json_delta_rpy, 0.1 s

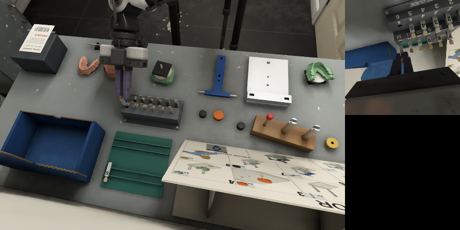R 710 -281 93, 77 -15 -62, 20 98 0, 8. Base. Camera 1018 -112 609, -42 -7 -90, 2 100 -9

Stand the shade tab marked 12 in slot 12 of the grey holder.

{"arm": {"position": {"x": -0.1, "y": 0.4, "z": -0.9}, "rotation": {"roll": -0.1, "pitch": -0.2, "yaw": 0.1}, "grip": 0.00}}
